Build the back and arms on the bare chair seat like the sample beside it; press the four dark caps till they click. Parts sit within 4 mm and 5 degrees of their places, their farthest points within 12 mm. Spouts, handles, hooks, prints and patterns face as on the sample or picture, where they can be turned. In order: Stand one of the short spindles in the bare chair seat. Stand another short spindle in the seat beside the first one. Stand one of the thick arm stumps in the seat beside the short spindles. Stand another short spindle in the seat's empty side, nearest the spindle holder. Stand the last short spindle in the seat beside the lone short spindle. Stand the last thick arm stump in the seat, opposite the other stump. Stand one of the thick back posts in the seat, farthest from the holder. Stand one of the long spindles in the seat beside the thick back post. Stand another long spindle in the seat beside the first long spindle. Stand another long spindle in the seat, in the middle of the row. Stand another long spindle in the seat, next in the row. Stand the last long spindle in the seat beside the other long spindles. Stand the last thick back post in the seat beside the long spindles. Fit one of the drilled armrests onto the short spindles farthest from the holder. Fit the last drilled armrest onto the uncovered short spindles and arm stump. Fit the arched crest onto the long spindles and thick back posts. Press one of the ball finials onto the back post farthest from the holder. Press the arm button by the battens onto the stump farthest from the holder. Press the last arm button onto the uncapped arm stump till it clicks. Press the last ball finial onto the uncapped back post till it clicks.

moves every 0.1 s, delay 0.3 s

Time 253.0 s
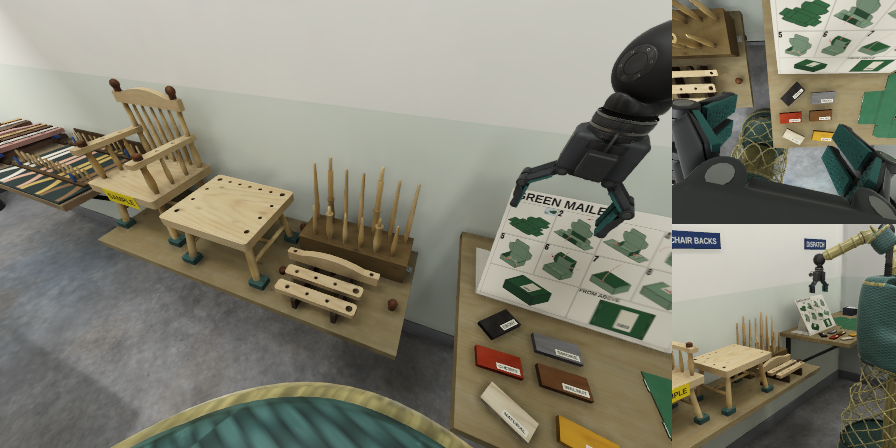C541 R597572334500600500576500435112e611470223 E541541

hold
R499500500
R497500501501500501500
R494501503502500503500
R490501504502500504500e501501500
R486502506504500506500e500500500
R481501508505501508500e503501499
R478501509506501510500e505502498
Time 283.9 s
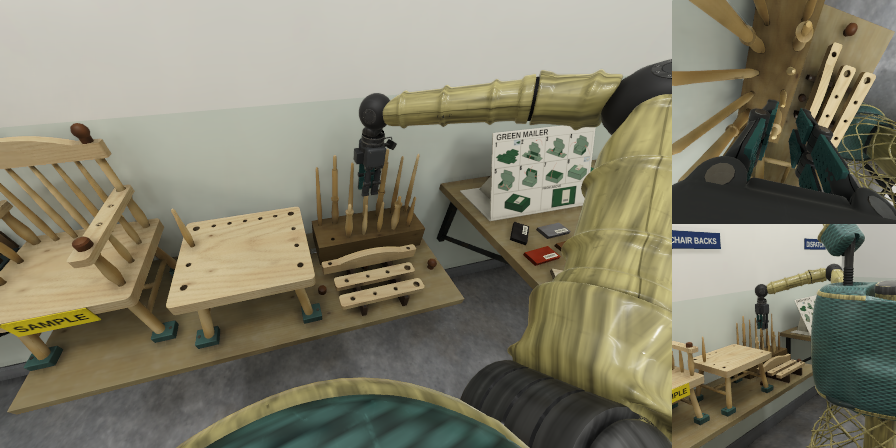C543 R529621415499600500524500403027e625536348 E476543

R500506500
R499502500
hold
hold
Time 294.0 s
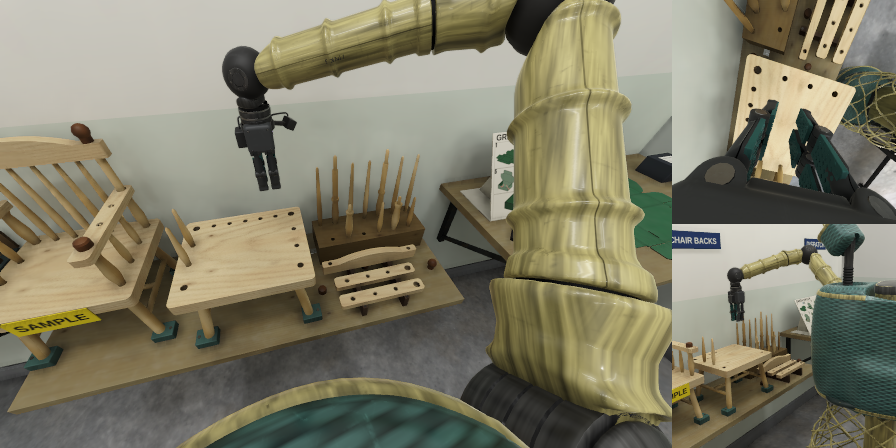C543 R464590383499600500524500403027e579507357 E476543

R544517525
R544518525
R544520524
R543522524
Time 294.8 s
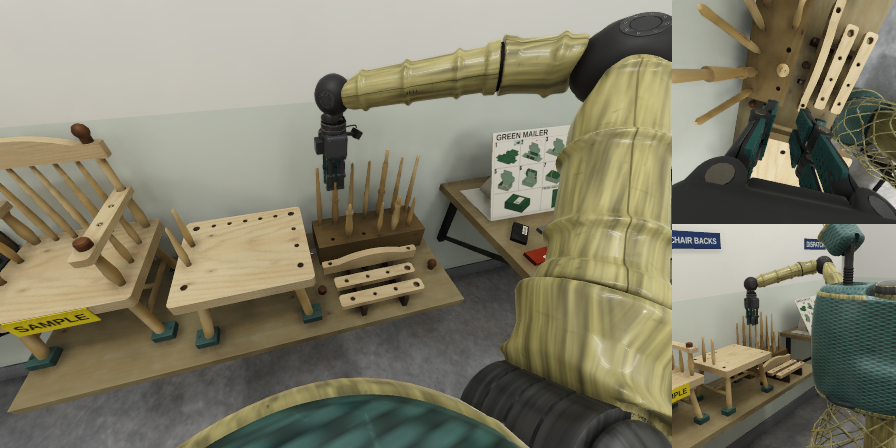C543 R503607406499600500524500403027e609524354 E476543

R515531508
R506522503
R502513500
R500507499
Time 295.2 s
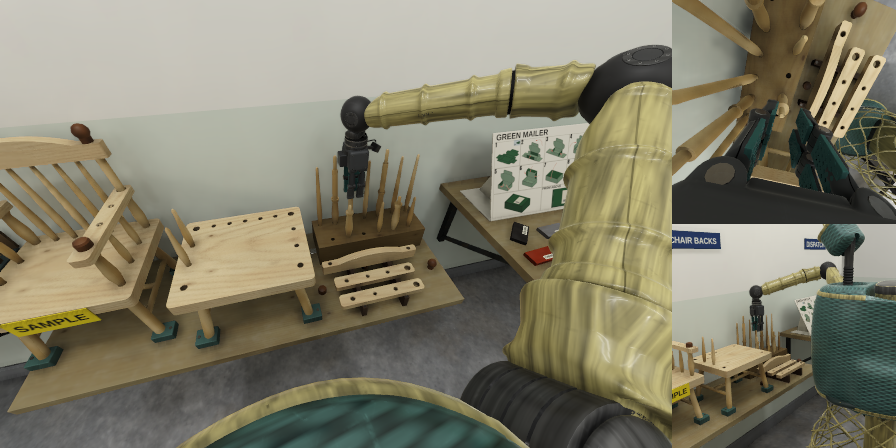C543 R515621412500600500524500403027e616532353 E476543

R500503500
R499501500
hold
hold
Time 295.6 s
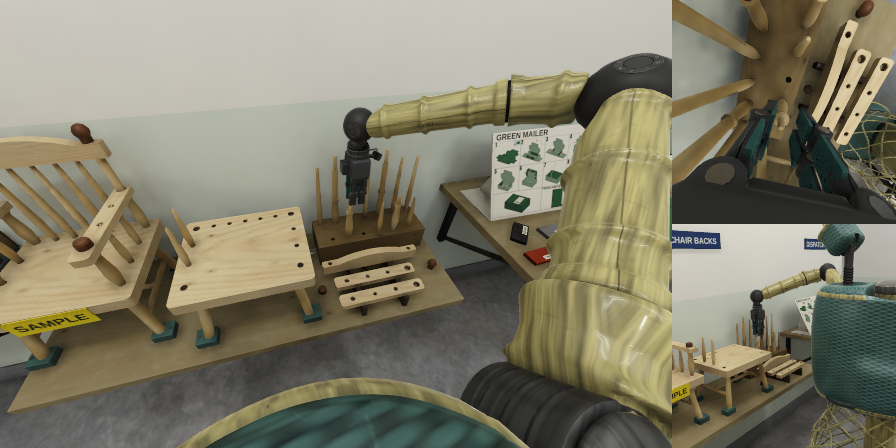C543 R516625413500600500524500403027e616533354 E476543

R498506499
R498514499
R499517499
R499516500
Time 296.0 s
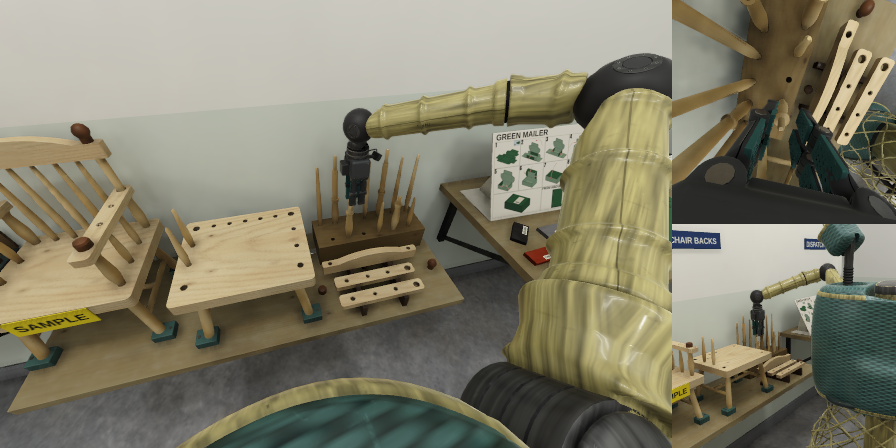C543 R516627413500600500524500403027e615534355 E476543

R500514499
R500511499
R500505500501499500500
hold
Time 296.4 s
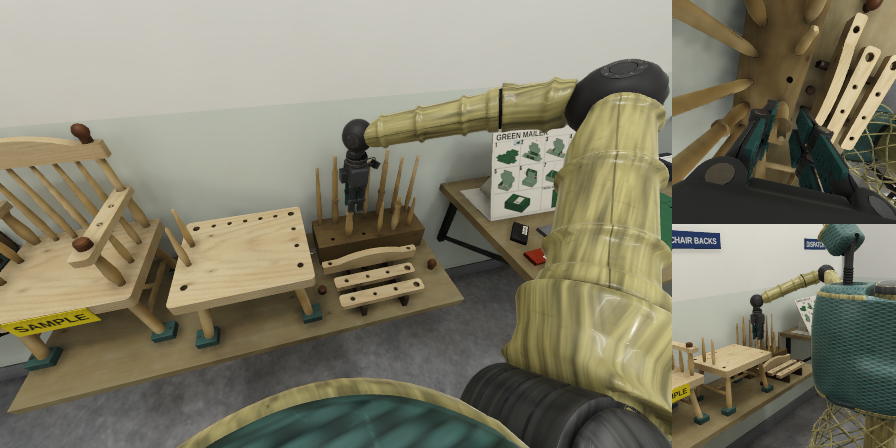C543 R515634413500600500524500403027e614536356 E476543

hold
R499500499500500500473
hold
hold
hold
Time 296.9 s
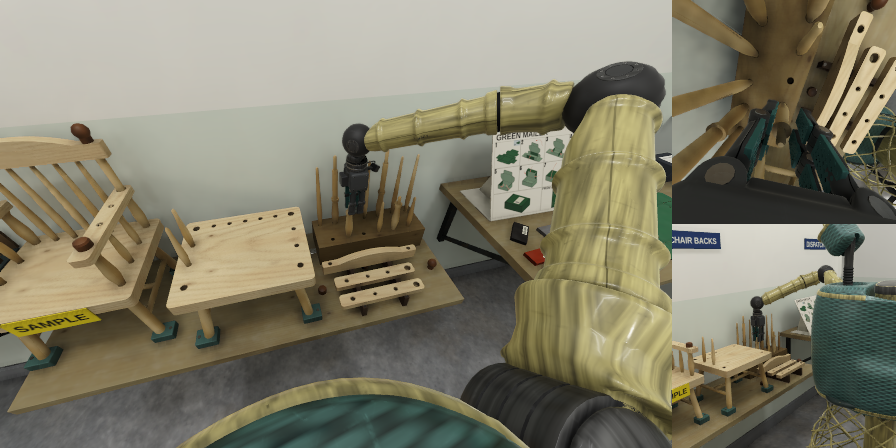C543 R516635413500600501525501403027e614536356 E476543

R500498499
R500488500
R499476499
R496463497
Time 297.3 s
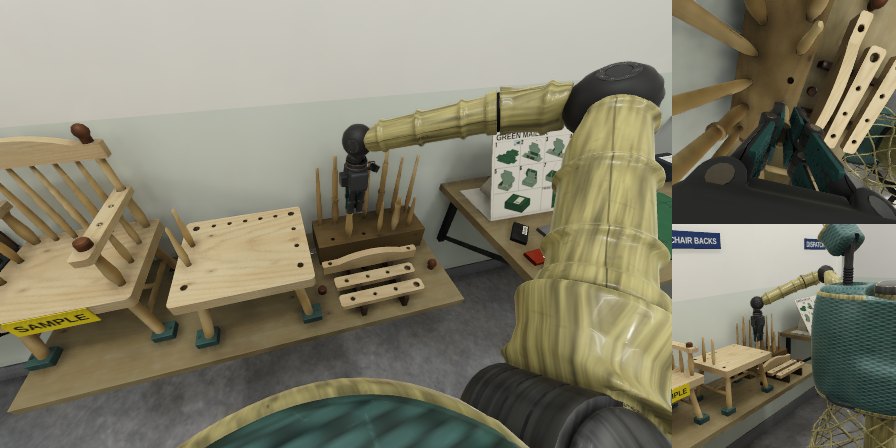C543 R515635413500600501525501403010e614536356 E476543

R493455494
R485452488
R477455482
R471460478
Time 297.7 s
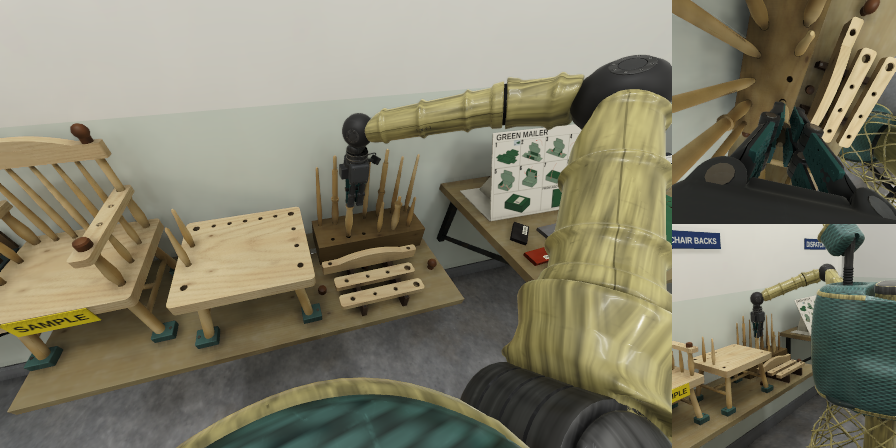C543 R515623412500600501525501403010e615531353 E476543

R468464475
R466467473
R464469471
R462472471
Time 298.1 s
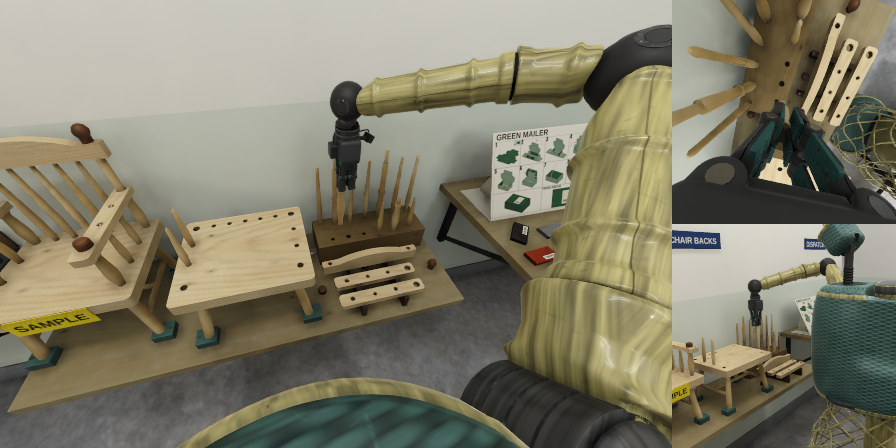C543 R504604404500600501525501403010e610521352 E476543

R461475471
R459478470
R459478469
R458480469
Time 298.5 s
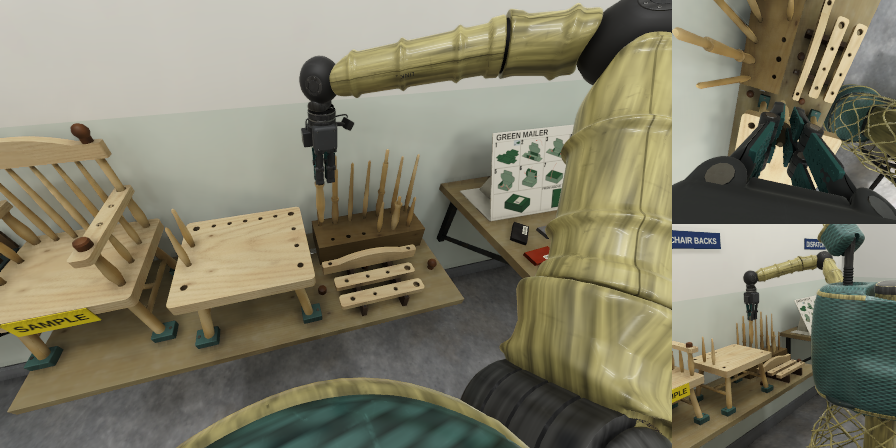C543 R488591391500600501525501403010e599511352 E476543

R458482469
R457485469
R457487469
R457488468
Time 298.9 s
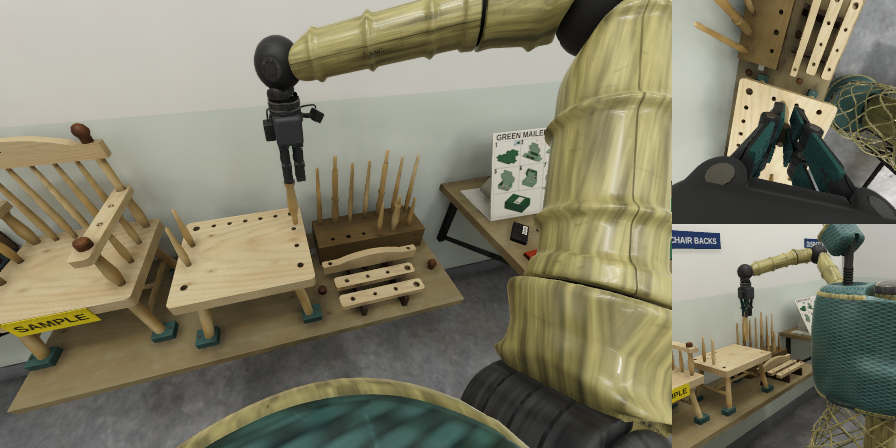C543 R470582377500600501525501403010e584502351 E476543

R457490468
R456493468
R455496469
R455499468
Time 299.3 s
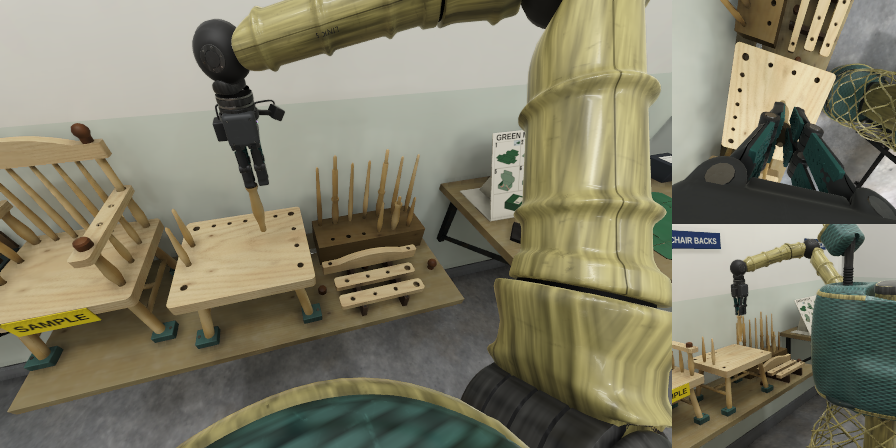C543 R451576363501600501525500403010e566494350 E476543

R456502468
R457506468
R458512470
R462521473
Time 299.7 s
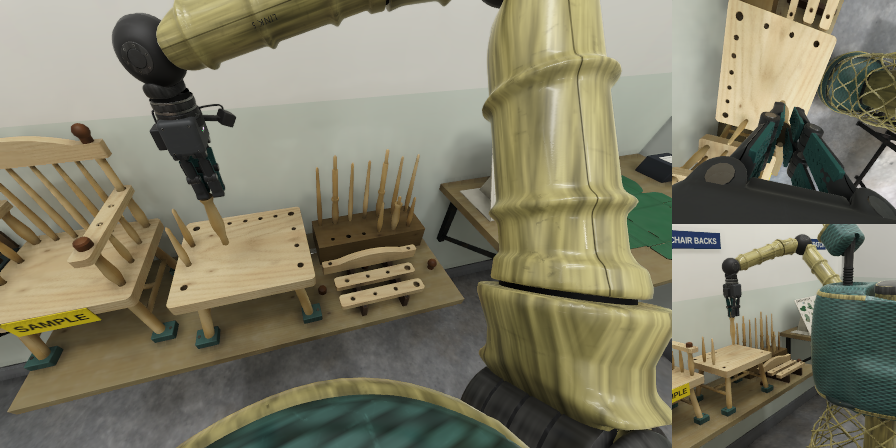C543 R431575349501600500525500403010e546490348 E476543

R469528478
R482526487
R494522495500501501500
R500515499
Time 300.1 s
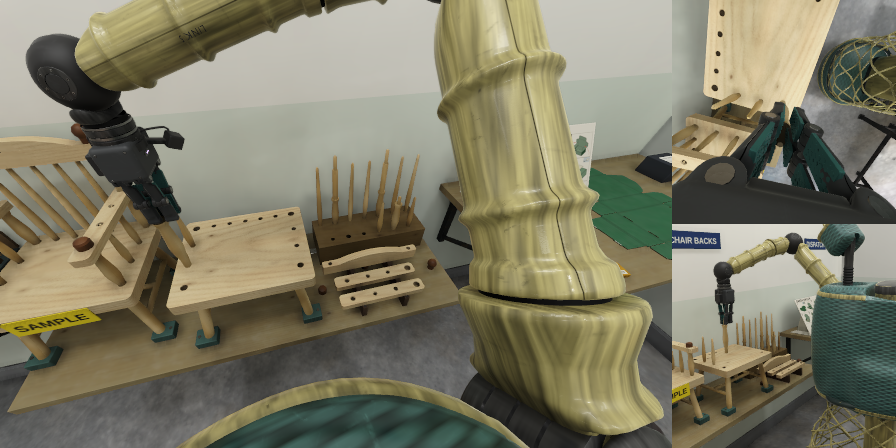C543 R414583336501600500525500403010e527491346 E476543

R501508500
R500503500
hold
hold
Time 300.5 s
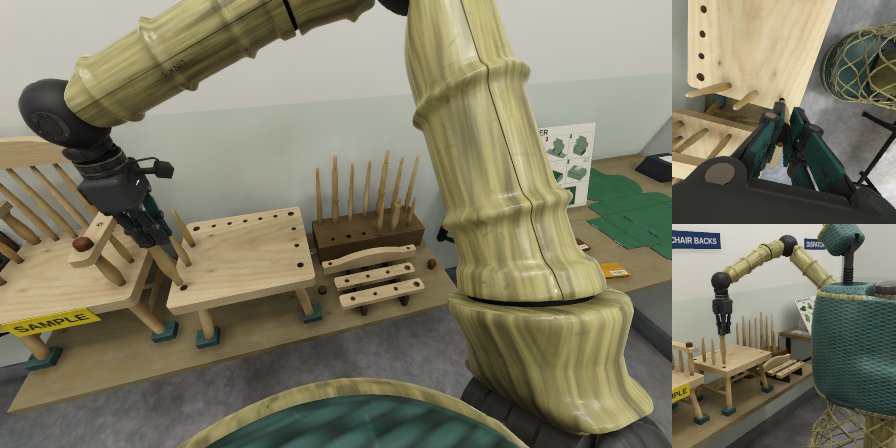C543 R410591333500600500524500403010e523494347 E476543

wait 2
R501503501
R501507502
R501509501
R500509500
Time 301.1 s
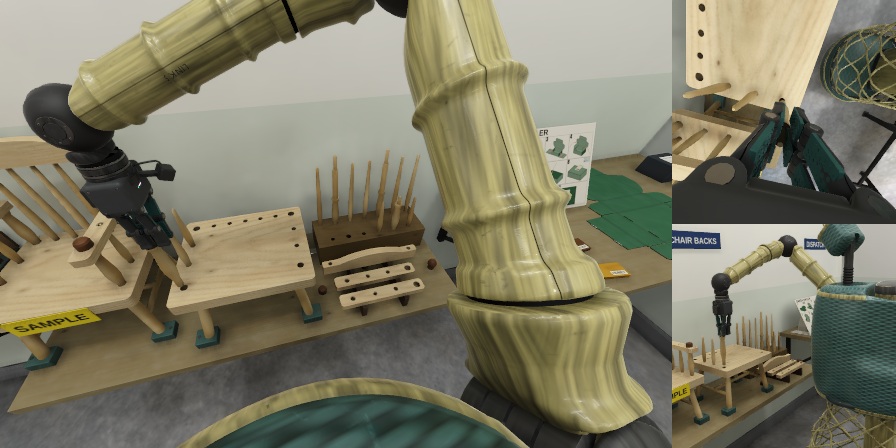C543 R411592333500600500524500403010e523494347 E476543

R500511499e496501500
R500513499
R500516499
R501524500
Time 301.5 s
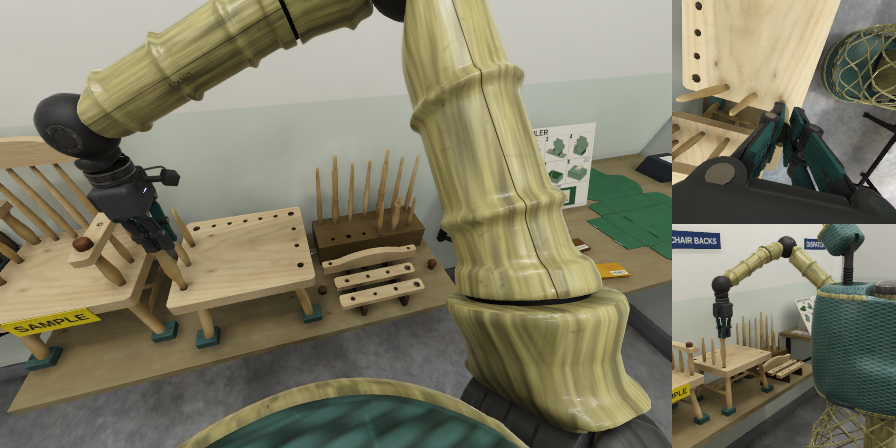C543 R411596334500600500524500403010e522495348 E476543

R502529502
R502530502
R502527501
hold
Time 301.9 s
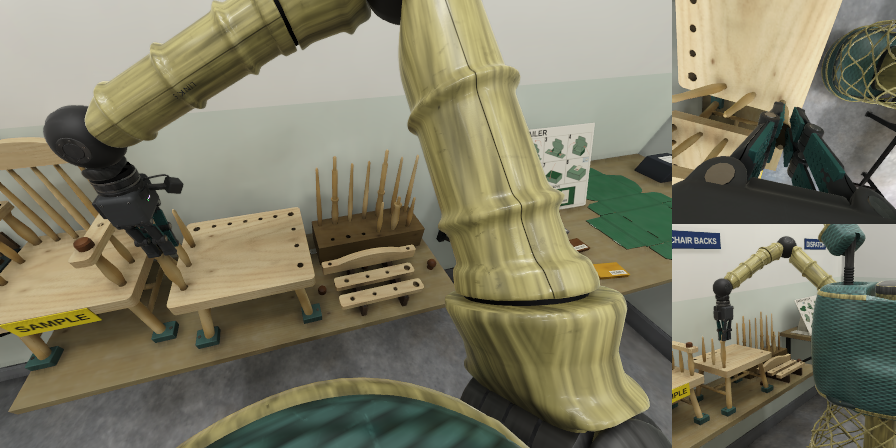C543 R410599334498600500524501403010e522496350 E476543

R501518501
hold
R501518501
R501523501
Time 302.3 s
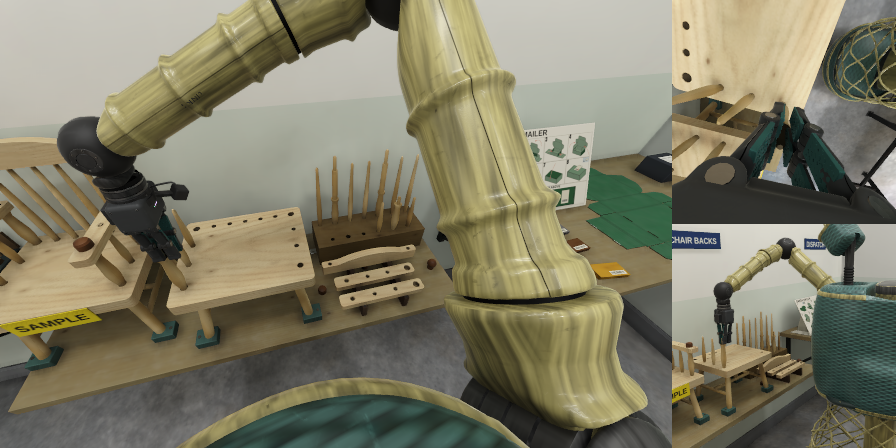C543 R411602334497600500524501403010e522497350 E476543

R502527501
R502525501
hold
R502525502
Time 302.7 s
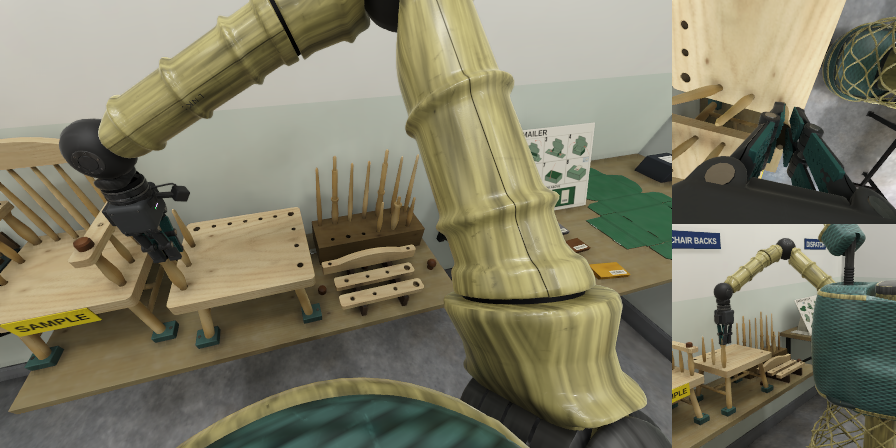C543 R411603334497600500524501403010e521498351 E476543

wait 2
R501513501
R500503500500500496517
R500501500
hold
